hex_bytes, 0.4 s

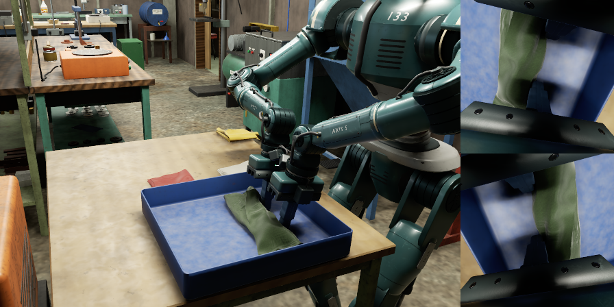R 96 496 912, -12 98 -14, -90 -17 -39, 0. L 130 496 821, -20 98 1, 91 19 37, 0. Base. Camera 518, 1 37 93, 100 -2 0

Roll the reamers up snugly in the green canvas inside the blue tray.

7F78E082B7EC8107FFFDB80772E825800800800FFF800800800
